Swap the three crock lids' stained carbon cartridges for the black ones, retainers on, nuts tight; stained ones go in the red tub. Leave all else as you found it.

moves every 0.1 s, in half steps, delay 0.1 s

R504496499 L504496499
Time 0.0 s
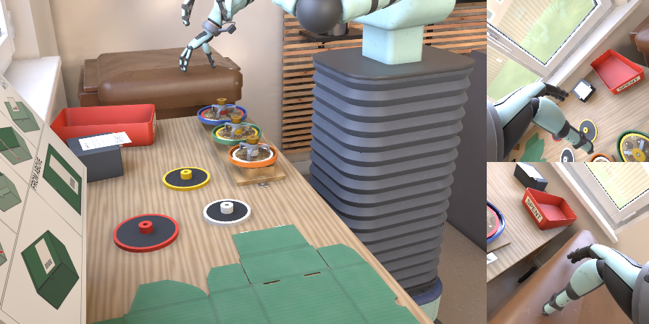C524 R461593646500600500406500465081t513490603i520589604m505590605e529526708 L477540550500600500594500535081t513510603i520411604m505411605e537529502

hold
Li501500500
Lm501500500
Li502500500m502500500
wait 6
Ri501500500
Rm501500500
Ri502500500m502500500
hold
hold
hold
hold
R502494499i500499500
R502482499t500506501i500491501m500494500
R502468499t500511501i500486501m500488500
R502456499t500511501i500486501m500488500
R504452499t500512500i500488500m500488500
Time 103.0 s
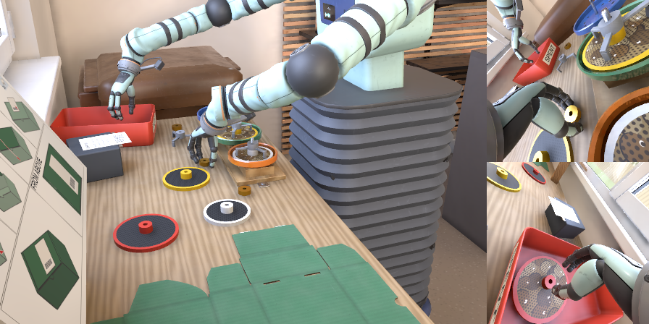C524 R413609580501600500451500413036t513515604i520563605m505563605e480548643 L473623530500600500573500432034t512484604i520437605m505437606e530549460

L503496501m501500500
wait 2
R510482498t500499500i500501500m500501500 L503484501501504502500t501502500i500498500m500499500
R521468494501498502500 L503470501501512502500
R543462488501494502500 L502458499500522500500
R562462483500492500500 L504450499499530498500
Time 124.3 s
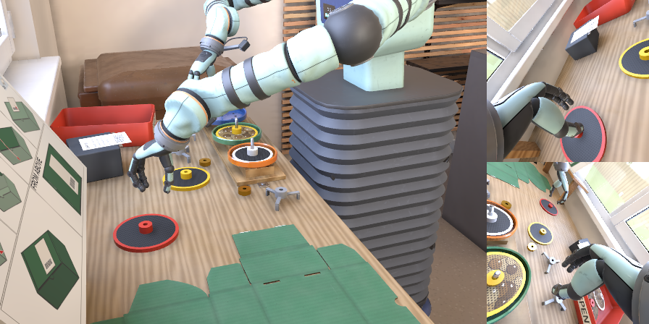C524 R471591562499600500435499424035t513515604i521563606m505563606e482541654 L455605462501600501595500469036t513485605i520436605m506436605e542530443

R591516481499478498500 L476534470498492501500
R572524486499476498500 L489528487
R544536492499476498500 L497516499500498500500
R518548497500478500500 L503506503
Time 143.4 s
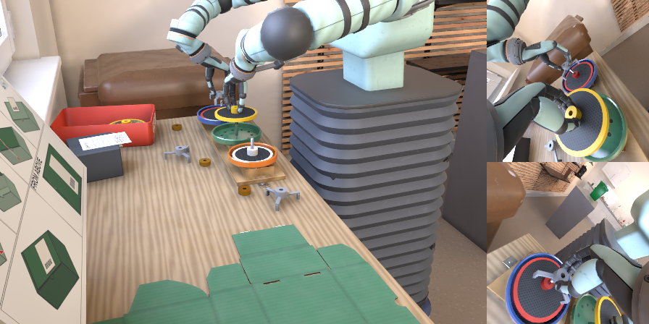C524 R480599596501600500596499528018t513523604i520554605m505553605e481539653 L492598556500600500558500419018t513476604i520445606m505446605e519534467

R507500495 L501500504
R509504495 L501502504
R506508498 L503506501
R502508499 L504508499
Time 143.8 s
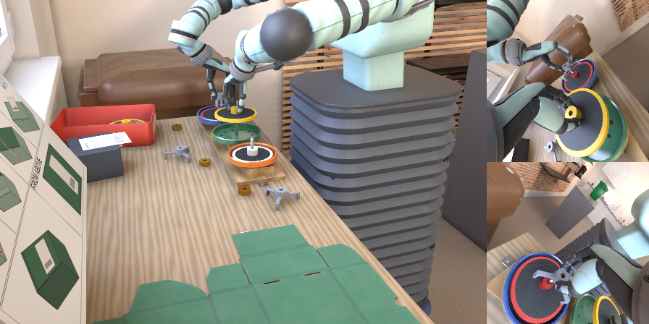C524 R481599595501600500596499528018t513523604i520554605m505553605e481540652 L492598557500600500558500419018t513476604i520445606m505446605e518535467

R502508499 L504508499
R504508499 L502508499
Rm501495498 L503504501
Rt501516495
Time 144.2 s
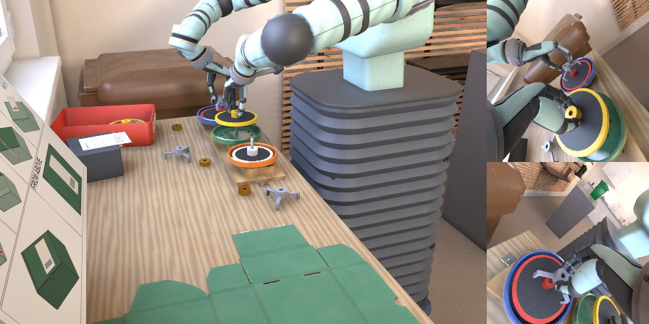C524 R481602595501600500596499528018t513523604i520554605m505553605e481542652 L492601557500600500558500419018t513476604i520445606m505446605e519537468

R503498501 L504498499
hold
hold
R502502499 L502506499
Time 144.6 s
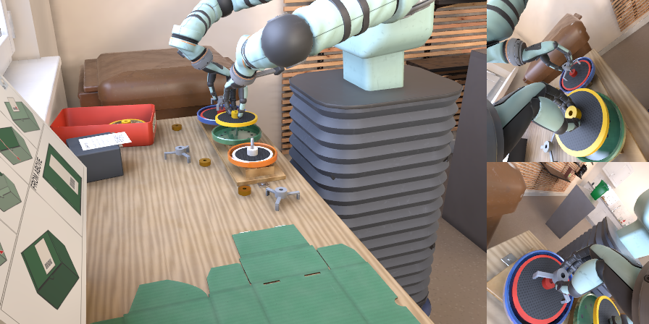C524 R481602595501600500596499528018t512523604i520554605m506553605e481542652 L493601557500600500558500419018t513476604i520445606m505446605e519537468

R502508499 L502518499
R502512499 L502530499
R502516499 L503538501
R502514499t503515496 L502534499
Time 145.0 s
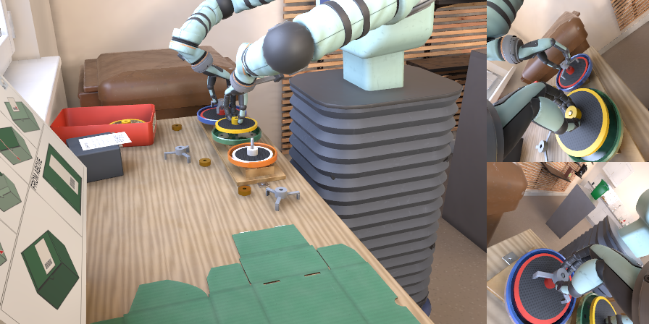C524 R481605595501600500596499528018t512523604i520554605m506553605e481544652 L493607557500600500558500419018t513476604i520445606m505446605e520540468

R502510499t503514496m500495498 L502524499t501481493i498511496m500509496
R502504499t501506499i499496499m500498499 L502512499t500491498i499505499m500504499
R502500499t499500500i500501500m500501500 L502504499t500501500i500499500m500499500
Rt499499500m500501500
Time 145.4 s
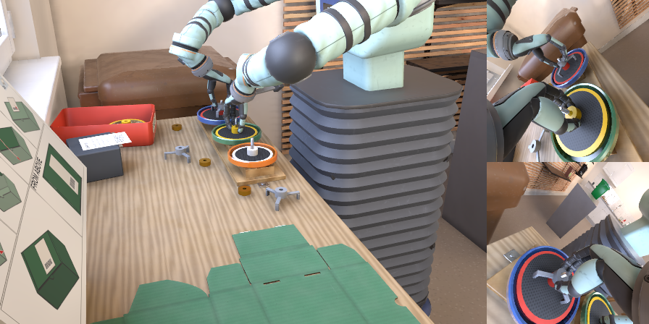C524 R481607595501600500596499528019t513522605i520554606m506554605e482546651 L492612557500600500558500419019t513477605i520445606m505445605e521545469

R502498499t499499500i500502500m500502500 Lt500501500i500498500m500498500
Rt500498500i500502500m500502500 Lt500501500i500498500m500498500
Rt500496500i500504500m500504500 Li500499500m500499500
R502486499501502502500t500492500i500508500m500508500 L504486499t500506500i500495500m500494500
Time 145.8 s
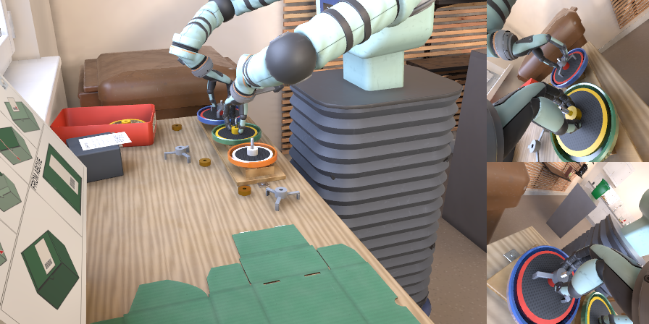C524 R481608595501600500596499528024t512520605i521557606m506556605e482546651 L492612557500600500558500419024t512479605i520442606m505443606e521545469

R502472499501506502500t501495500 L504470500t500507500i500493500m500493500
R504458499500516500500 L503454501500498500500
R504446499500526500500i499502500m499502500 L502444499
R499446492500532500500m499501500 L503440497500498500500
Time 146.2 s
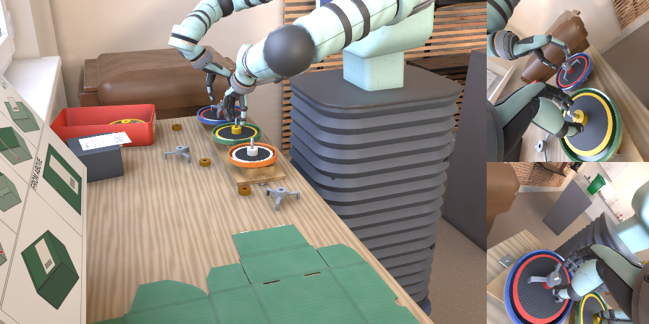C524 R481601595500600501598500519037t513515605i521564606m506563605e482542653 L493605557500600500559500419036t512485605i520436606m505436606e520542468

R493456481499532498500 L502438495500498500500
R483468459500532500500 L508444480500498500500
R473482438500532500500 L516456458500498500500
R465496423500532500500 L524470433500496500500e536458442
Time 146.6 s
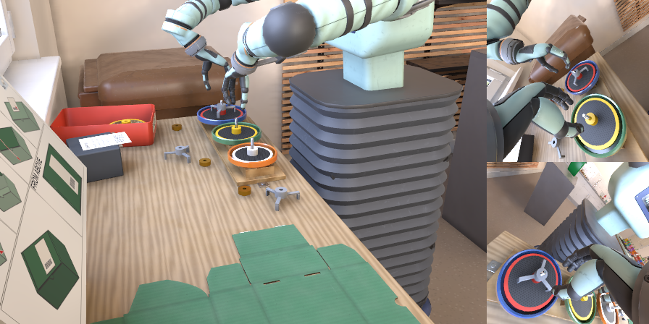C524 R479593590500600501600500497037t513514605i520565606m505564605e481537654 L493594555500600500560500420037t512486605i520435606m505436606e519532465

R462508414500532500500 L530482414e555464430
R461516412498532501500 L533494405500498500500
R462522414499534503500 L534504402
R462526416499534503500 L535512404499498498500
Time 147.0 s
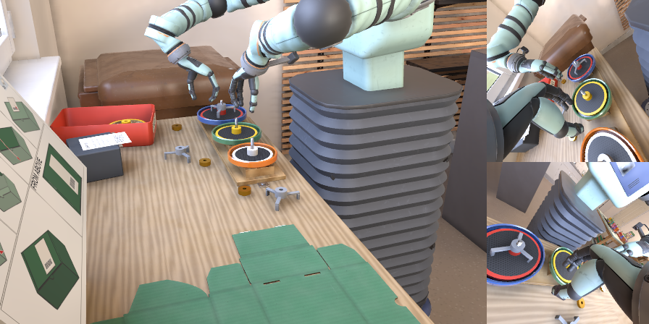C524 R469596570501600501595499469037t513514605i520565606m505564605e476541640 L500590535499600501562501421038t512486605i520435606m505436606e532525450

R462530416499532503500 L533518406
R464536422499532503500 L533522406497498499500
R466538427499532503500 L533524406498496501500
R473536440499532503500 L532528409
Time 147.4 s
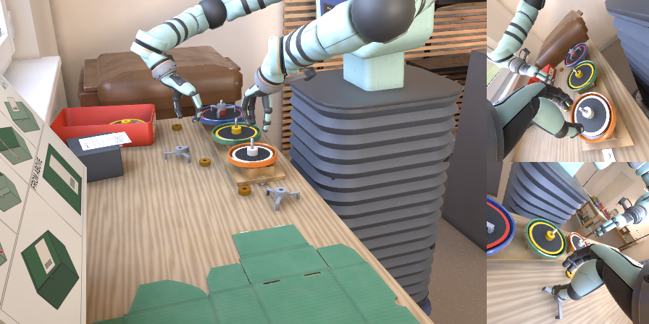C524 R460603552501600501585499447037t513514605i520565606m505564605e475546624 L507595513500600500563500423038t512486605i520435606m505436606e551521438

R479534455499532503500 L530532410499498498500
R487530471499526503500 L530536414499498498500
R494524485499514503500 L528538421500498500500
R499514496 L522538434498498501500
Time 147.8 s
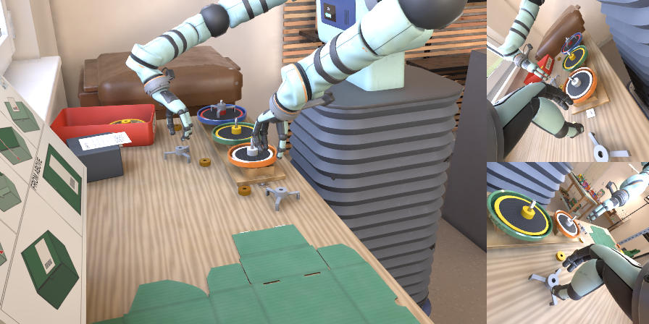C524 R456611542501600501572500430037t513514605i520565606m505564605e477551614 L514603493500600501565501424038t512486605i520435606m505436606e567515433

R501504502 L517536449497498499500e498490501
L512530468497498499500e488498502
L505522485
L505512496
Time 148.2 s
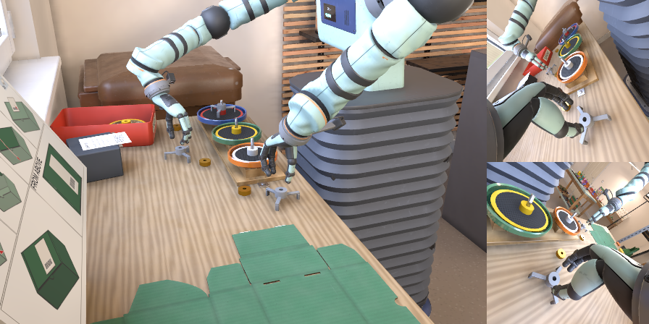C524 R456612542500600500571500430037t513514605i520565606m505564605e478552613 L517611482500600500566500425038t512486605i520435606m505436606e569513433

hold
hold
hold
R501498502500502500500
R501500502 L501500504
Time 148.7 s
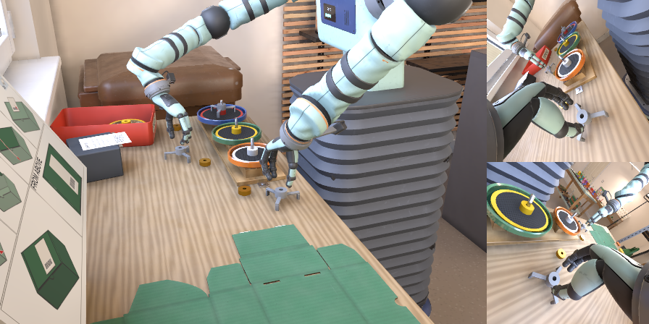C524 R456612542500600500571500430037t513514605i520565606m505564605e478552613 L517612482500600500566500425038t512486605i520435606m505436606e569514433

R503508501500502500500 L502508506500498500500
R503516503500506500500 L503516507500496500500
R503520503500510500500 L503522509500494500500
R503522503501512502500t500505500i500495500m500496500 L503522507500492500500t500495500i500506500m500505500
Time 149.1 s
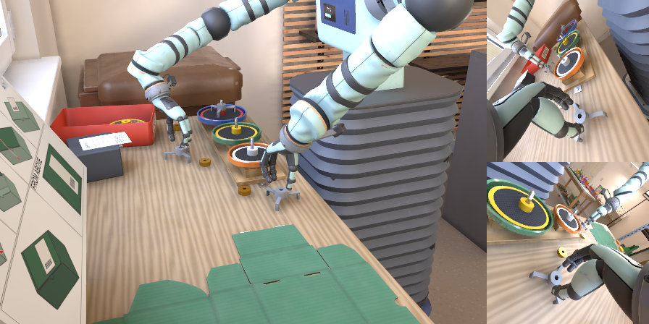C524 R456615542501600500569500428037t513514605i520565606m505564605e478553613 L517614482500600500567500426038t512486605i520435606m505436606e570517433

R503518503498510501500t500506500i500494500m500495500 L501518504500494500500t500493500m500506500
R501510504498506501500i500494500m500495500 L501510502501496502500i500507500
Rt500505500i500494500m500495500 Lt500495500i500507500m500506500
R501498502t500505500i500494500m500495500 L501498504498500501500t500495500i500507500m500506500
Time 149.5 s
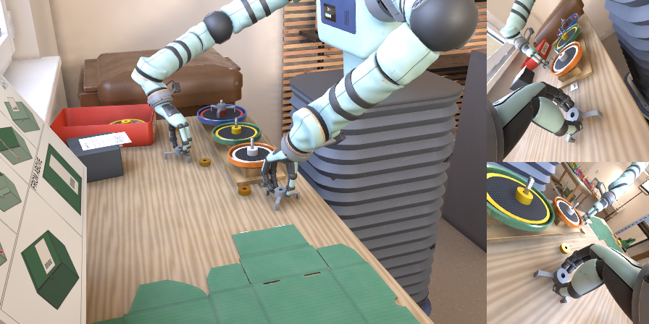C524 R456619542500600500564500423028t513519605i520559606m505560605e480556615 L517619483500600501571500429027t512480605i520441606m505441606e572524432

Rt500505500i500494500m500495500 L501498504t500495500i500507500m500506500
Rt500500499i500498500m500495500 Lt500498499i500503499m500502499
Ri500499499m500495500 Lt501490497i499506498m500504498
Rt500508498i500494498m500498499 Lt502481494i498509497m500507497
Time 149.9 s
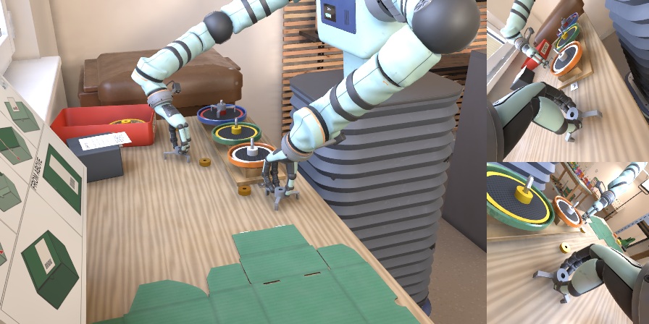C524 R456619542500600500564500423021t513521605i520555606m505555605e480556614 L517619483500600500571500429021t512479605i520446606m505445606e573524432

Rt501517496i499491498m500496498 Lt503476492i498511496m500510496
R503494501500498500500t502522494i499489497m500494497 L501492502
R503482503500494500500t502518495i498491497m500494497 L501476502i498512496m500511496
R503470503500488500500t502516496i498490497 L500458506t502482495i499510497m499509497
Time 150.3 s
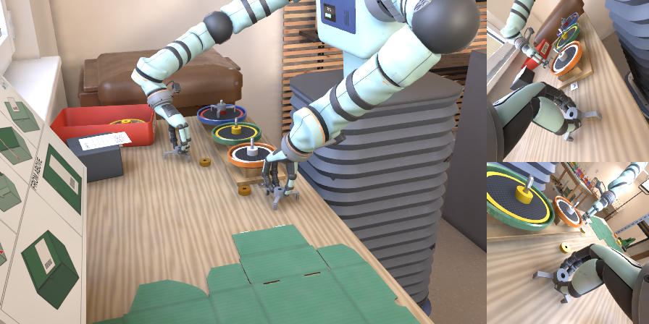C524 R456619542500600500564500423018t512523604i521554606m505553605e480556614 L517619483500600500571500429019t513477604i520447606m506446605e573524432

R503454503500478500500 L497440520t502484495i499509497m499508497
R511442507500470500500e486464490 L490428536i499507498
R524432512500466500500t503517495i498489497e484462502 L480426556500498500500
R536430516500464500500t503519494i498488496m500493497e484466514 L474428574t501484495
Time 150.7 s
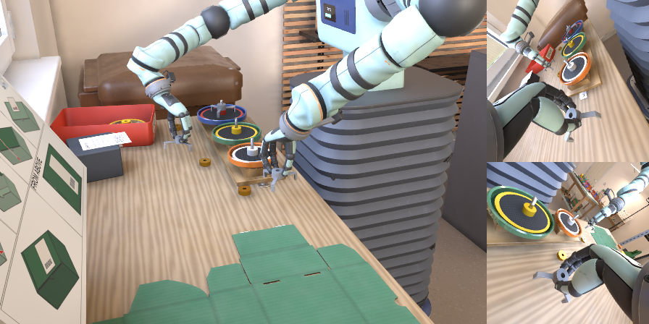C524 R457610542500600500575500434018t512523605i520554606m505553605e477550614 L516607487500600500571500429018t513477604i521448605m505445606e574517432

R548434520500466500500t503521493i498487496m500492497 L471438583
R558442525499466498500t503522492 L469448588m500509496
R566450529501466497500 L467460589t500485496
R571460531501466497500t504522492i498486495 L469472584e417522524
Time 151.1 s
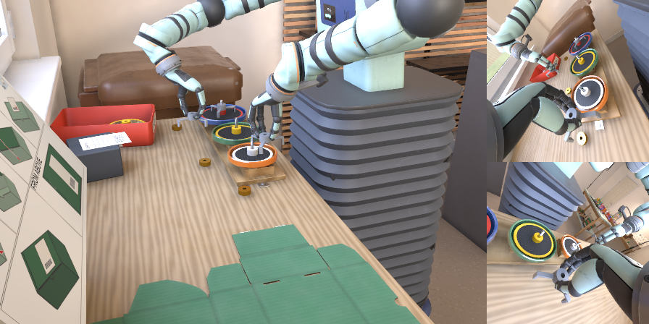C524 R467596546499600500590501457018t512523604i521554606m506553605e474544619 L509593504500600500571500430018t513477604i521448605m505445606e564519433

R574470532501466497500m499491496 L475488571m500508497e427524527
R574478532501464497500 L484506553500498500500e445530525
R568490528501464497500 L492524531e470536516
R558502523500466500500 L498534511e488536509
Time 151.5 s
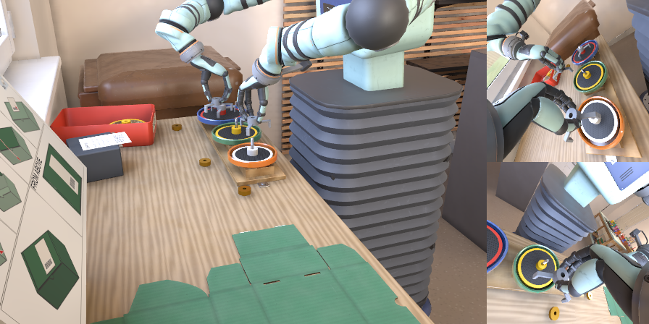C524 R482589553500600500598500482017t512524604i522554606m505553605e474540625 L503591519501600500572499430018t513477604i520448605m505445605e549525439

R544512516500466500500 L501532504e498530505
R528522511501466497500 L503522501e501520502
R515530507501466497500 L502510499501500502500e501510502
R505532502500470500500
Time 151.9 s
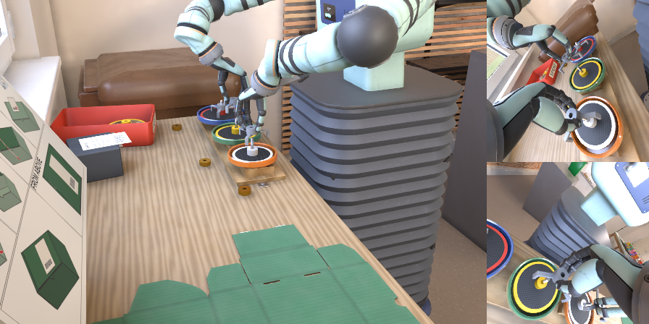C524 R492592557500600500600500509017t513524604i522555606m505553604e474542623 L503598521500600500572500430018t513477604i520448605m505445605e547531440

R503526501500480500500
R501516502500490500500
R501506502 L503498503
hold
